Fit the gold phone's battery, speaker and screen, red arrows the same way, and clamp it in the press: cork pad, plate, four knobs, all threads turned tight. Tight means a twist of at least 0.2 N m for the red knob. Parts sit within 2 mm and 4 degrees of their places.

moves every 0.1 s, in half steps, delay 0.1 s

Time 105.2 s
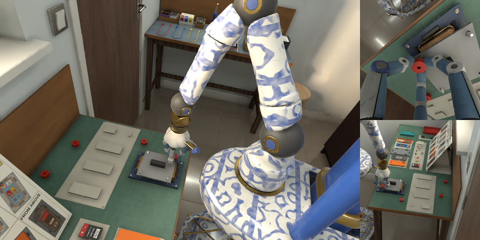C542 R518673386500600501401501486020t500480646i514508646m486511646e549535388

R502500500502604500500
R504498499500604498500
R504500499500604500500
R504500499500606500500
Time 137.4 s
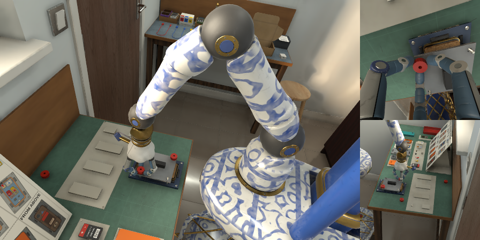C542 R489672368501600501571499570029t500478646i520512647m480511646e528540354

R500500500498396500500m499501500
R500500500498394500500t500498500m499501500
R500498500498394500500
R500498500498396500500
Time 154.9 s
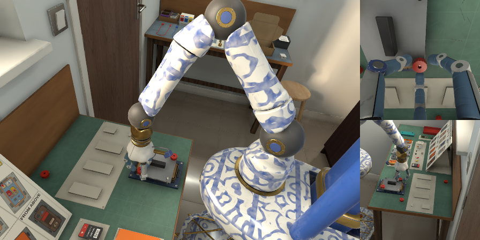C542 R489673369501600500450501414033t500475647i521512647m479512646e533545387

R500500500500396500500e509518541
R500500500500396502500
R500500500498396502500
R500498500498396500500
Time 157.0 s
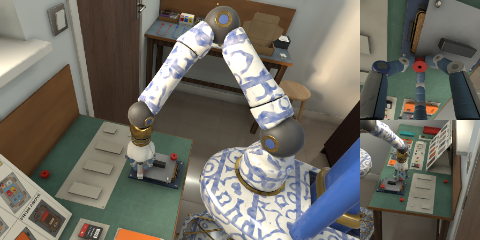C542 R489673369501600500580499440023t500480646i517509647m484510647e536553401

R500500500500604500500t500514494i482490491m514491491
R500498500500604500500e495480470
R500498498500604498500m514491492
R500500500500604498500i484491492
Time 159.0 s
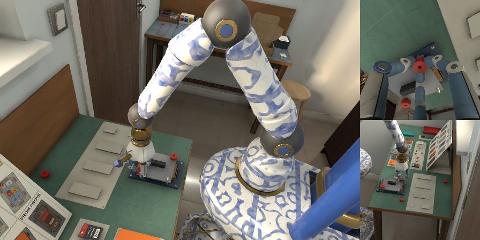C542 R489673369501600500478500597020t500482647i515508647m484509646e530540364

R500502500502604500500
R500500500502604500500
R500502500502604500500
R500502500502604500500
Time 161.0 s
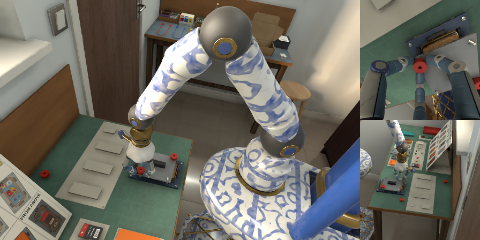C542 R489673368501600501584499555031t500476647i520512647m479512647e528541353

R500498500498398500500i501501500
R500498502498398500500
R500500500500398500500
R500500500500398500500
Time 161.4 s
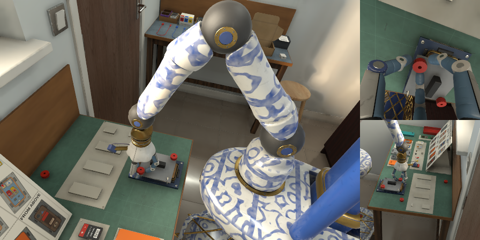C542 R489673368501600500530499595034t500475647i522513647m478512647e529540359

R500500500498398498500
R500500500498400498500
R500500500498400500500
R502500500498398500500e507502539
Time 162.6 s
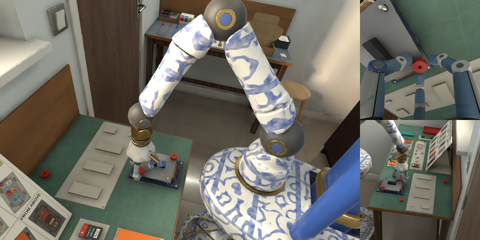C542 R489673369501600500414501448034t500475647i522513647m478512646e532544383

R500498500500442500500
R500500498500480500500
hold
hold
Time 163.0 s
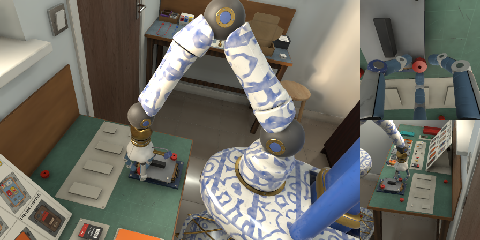C542 R489673369501600501431501428034t500475647i522513647m478512646e533544385

R500500502t500503500i498499500m502499500
Rt500506500i496497500m504498500
R500500500500506500500m504498500
R500500500500510500500t500506500i496497500m504498500
R500500500500520500500t500501500i496498500m504498500
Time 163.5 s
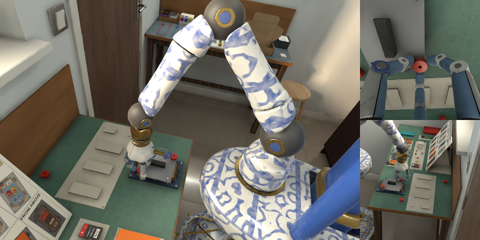C542 R489673369501600501429501430025t500480647i518510647m482510647e533544385

R500500500500534500500i498499500m504498500
R500500500500558500500t500502499m501500500
R500500500500576500500t500509497i492496496m506496497
R500500500500584500500t500514494i486492492m512492492
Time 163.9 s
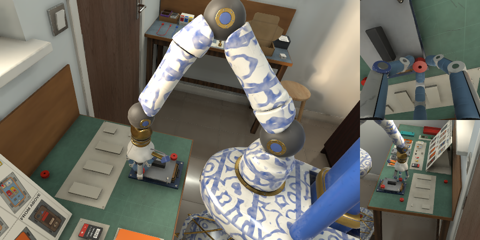C542 R489673369501600500409501458023t500481647i518509647m484510647e532543381

R500498500500586500500t500517491i480489488m518488488
R498498500502588500500t500516492m517488489
R498498500502586500500e496496474
R498498500500586500500
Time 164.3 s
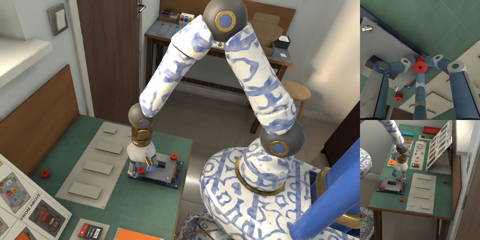C542 R489673369501600500402501522019t500482647i516508646m485509646e531542374

R498498500500584500500i482490490
R498498500502574500500
R498498500502562500500
R498498500500548500500
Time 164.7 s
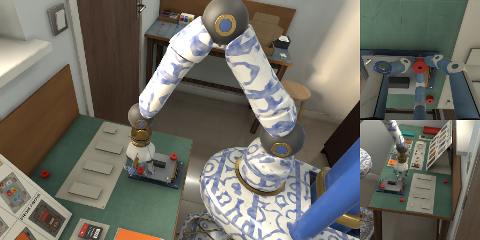C542 R489673369501600500427501569019t500482647i516508646m485509646e530541370

R498498500500536500500
R498498500500530502500
R498498500500528502500
R498498500500528500500
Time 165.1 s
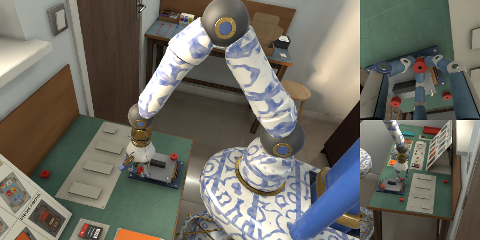C542 R489673369501600500454501589019t500482647i516508646m485509646e530541367

R498498500502528500500
R498498500502528500500
R498498500500528500500
R498498500500528500500i482491490m516487490
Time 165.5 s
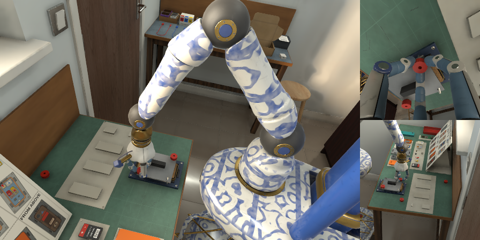C542 R489673369501600500475500597019t500482647i516508646m485509646e529541365

R498498500500528500500
R498498500500530500500
R498498500500530500500
R498498500500528500500
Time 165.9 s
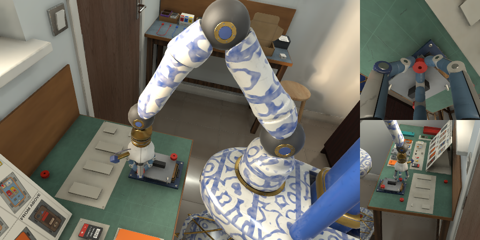C542 R489673368501600500497500600019t500482647i516508646m485509646e529541363

R498498500502526500500
R498498500502516500500
R498498500500506502500
Ri481492490m516485489
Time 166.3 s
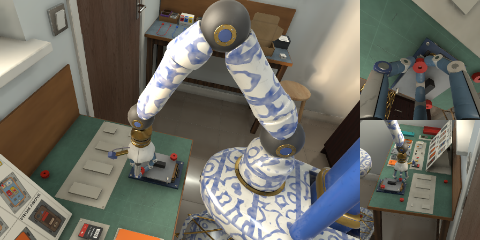C542 R489673368501600500513500599020t500482647i516508646m485510646e529540361

hold
R498498500500500500500
R500498500500508500500
R500498500500514500500
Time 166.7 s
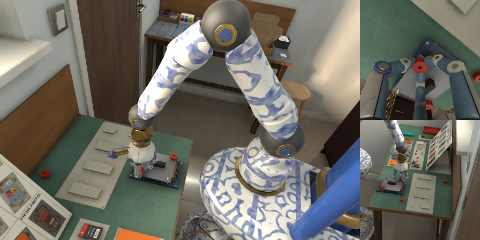C542 R489673368501600500514500599020t500482647i516508646m485510646e529540361

R500498500500520500500
R500498500500522500500i481493490m515484489
R500498500502526500500
R500498500502528500500
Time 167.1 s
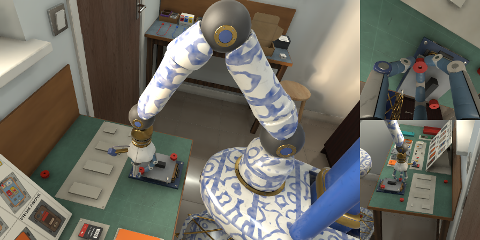C542 R489673368501600500529500596020t500482647i516508646m485510646e528540359

R500498500500528500500
R500498500500530500500
R500498500500530500500e500500498
R500498500500530500500i479496490m514482489
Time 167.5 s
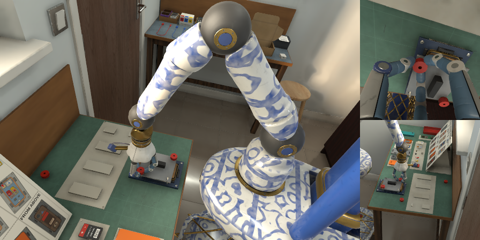C542 R489673368501600500549499587020t500482646i517506646m485511646e528540358

R500498502500530500500
R500498500500528500500
R500498502500528500500i478498490m516485489
R500498502500530500500
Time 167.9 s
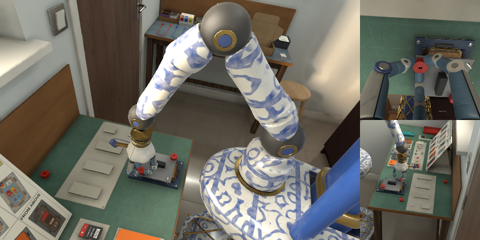C542 R489673368501600500564499577019t500483646i517506646m484508646e528541356

R500498500502530500500
R500498502502530500500
R500498500500530500500
R500498502500530500500
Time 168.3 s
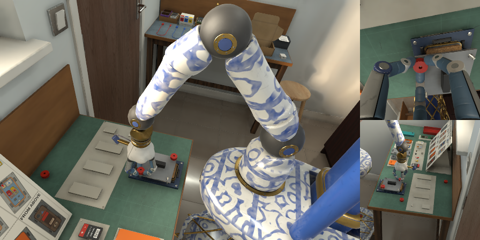C542 R489673368501600500581499559019t500483646i517507646m484509646e528541354

R502498502500530500500i478498490m515483489
R502498502500528500500
Ri477499489m517487489
R504500499500506500500m519489488
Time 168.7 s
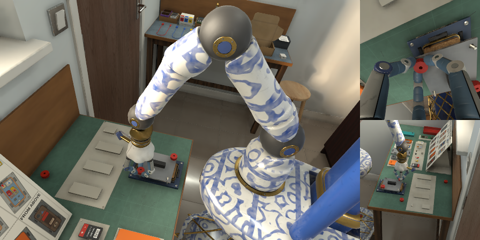C542 R489673368501600500591499542019t500484646i517506646m482505646e527541352

hold
hold
R502500502500508498500i477500489m519489489
R502500502500516500500
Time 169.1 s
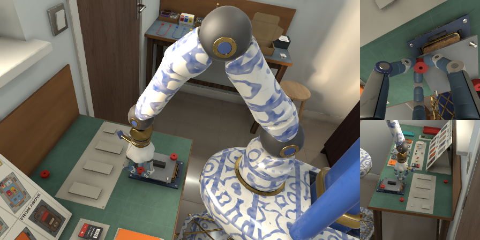C542 R489673368500600500591499541019t500484646i517506646m482506646e527541352

R502500502500520500500
R504500501500522500500
R504500501500524498500t500512494i476501489m519488488
R504500501502524498500
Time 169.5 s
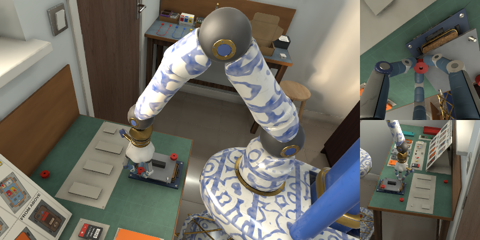C542 R489673368501600500596500528019t500485646i517506646m483508646e527541351

R504500501502524500500
R506500501500524500500i475503489m519485488
R506500501500524500500
R504500499500522500500
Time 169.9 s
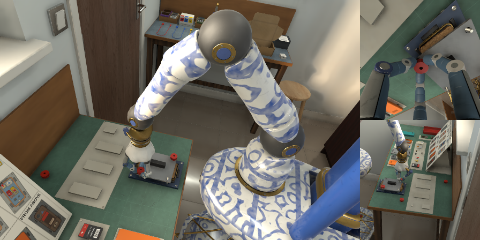C542 R489673368501600500600499509020t500484646i515510646m483510646e527542348

R502500500500514500500i478497490
hold
hold
R502500500500508500500
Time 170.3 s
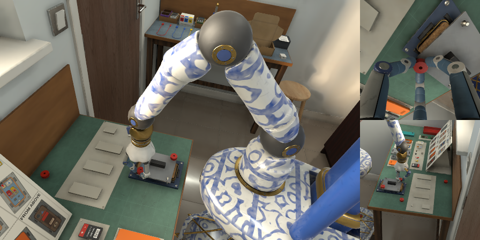C542 R489673368501600500600499501020t500484646i515510646m483510646e527542348

R502500500500514500500i477497489m520485487
R504500499500520498500
R504500497500524498500t500512494m520489488
R504500499500526500500t500513494i481492490m520489488
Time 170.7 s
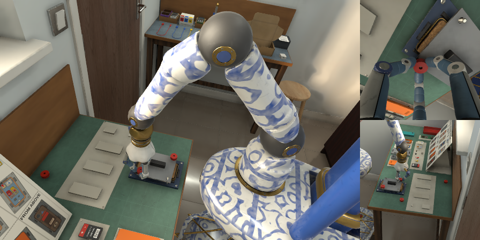C542 R489673368501600500599499489020t500483646i512515646m484508646e527542346

R504500499500526500500t500514494i483490490
R502500502500528500500t500515493i489486492m517489489e497506480
R500500502502528500500i490484492m516489490
R500500502502528500500e497510468
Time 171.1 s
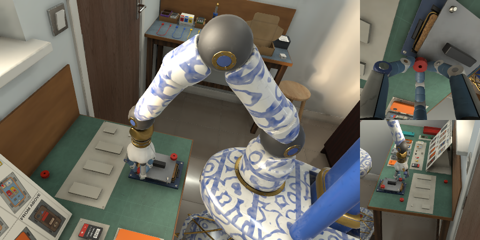C542 R489673368501600500595499470019t500482647i509516645m486509645e526543342

R501500504500528500500i489484491e495512468
R501500504500528500500e495512468
R501500504500528500500i488483491m513487491e495514468
R501500504500528500500e495516468
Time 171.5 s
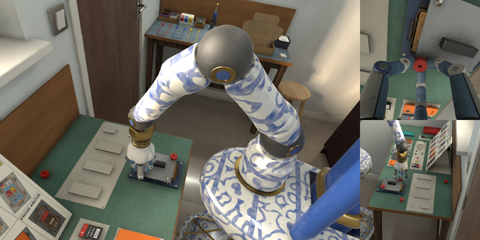C542 R489673367501600500587499451019t500481647i512513646m488510645e525545335

R501500506500528500500e495516468
R501500506502530500500i486484490m511486491e494518466
R501500504502528500500e495518468
R498500502500516500500i488485491m511483490
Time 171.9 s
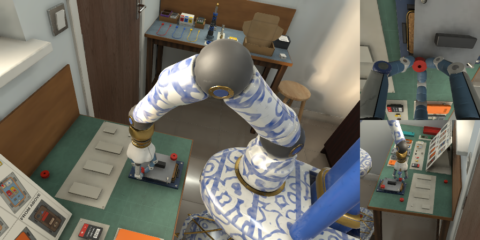C542 R490673368501600500575499434019t500481647i513511646m488512645e525549328

R499500504500506500500
hold
Rt500518492i488487492m510482491
Rt500514494i490491494m510490493
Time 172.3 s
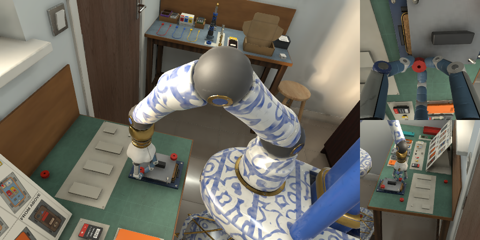C542 R490673368501600500572499430019t500481647i514510646m489512645e524549328

R498500502500498500500t500505498i497497498m503495498e501506492
R500498502500494500500t500499500i501500500m499500500e500508488
R500498502500486500500t500498500i501500500m498500500e500506488
R500498502500472500500t500498500i501500500m498500500
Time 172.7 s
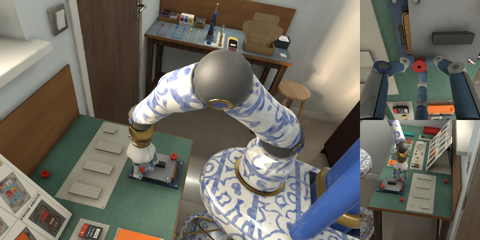C542 R490673368501600500574499433022t500479648i515511646m488513645e524550326

R500500500500438500500t500498500i502500500m498500500
R500500500500406500500t500495500i505502500m495501500
R500500502500392498500t500497499i506502500m494500500
R500498500500390498500m494500501
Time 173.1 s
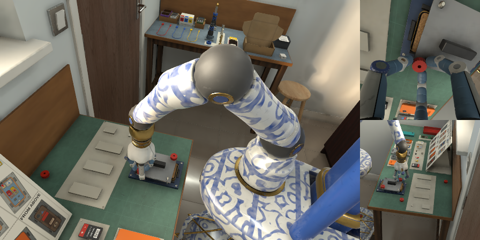C542 R490673368501600501598499480029t500475648i518512646m484514646e525547332

R500498500498392500500m496499501
R500498500498392500500i501500501
R500500502500390498500
R500500500500390498500
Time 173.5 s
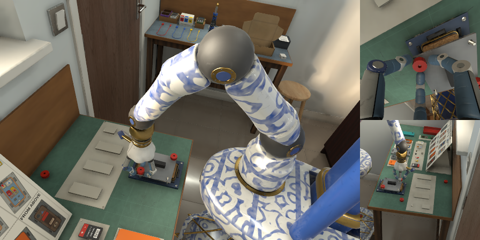C542 R490673368501600500581499558034t500475647i522513647m479513646e526544340

R500500500498390500500m499500500
R500498500498392500500
R500500500498392500500
R500500498498398500500
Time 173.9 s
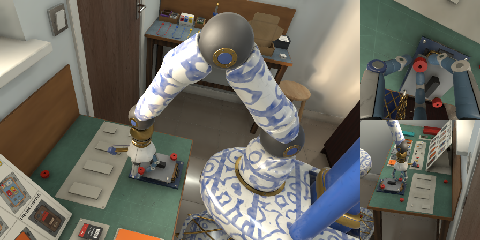C542 R490673368501600501511499599034t500475647i522513647m479513646e527541349

R500498500500436500500
hold
R500500500
hold
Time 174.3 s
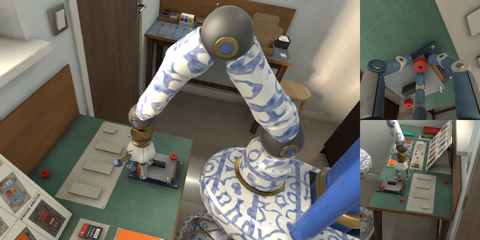C542 R489673368501600501473500596034t500475647i522513647m478513646e528541351

hold
hold
Rt500505500i495497500m504497500
R500500502
Rt500505500i495497499
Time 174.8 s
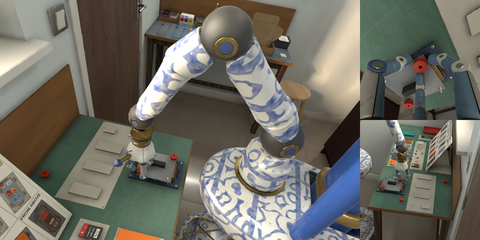C542 R489673368501600500473500596030t500477647i520512647m480512647e528541352

R500500502500502500500t500505500i495497499m504498500
Rt500505500i495497500m504498500
R500500502500504500500t500500499i500499500m504498500
R500500502500510500500t500502499i498499499m501499499
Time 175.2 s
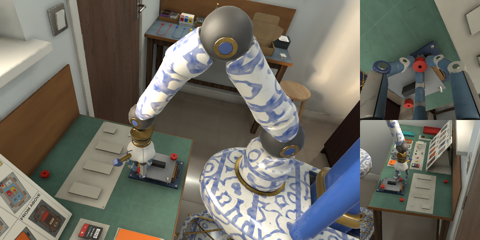C542 R489673368501600500474500597022t500481647i517510648m484509647e528541352

R500502500500514500500t500508496i491495495m508496496
R500500500500520500500t500514494i484492491m513492492
R500500500500526500500t500513495i485492492
R500500500500528500500m511492494
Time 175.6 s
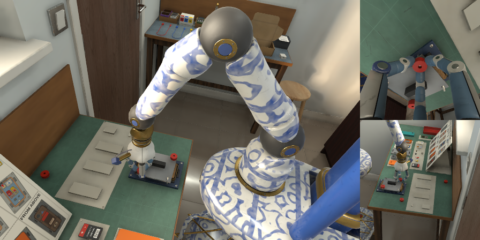C542 R490673368501600500487500599020t500481646i517508646m486510646e527541350

R498498502500530500500t500513494i483493491m512490493
R498500502500530500500t500515493i480493490m513488492
R498500502500530500500t500516492i478493488m514486490
R500498500500530500500i478494489m514485490
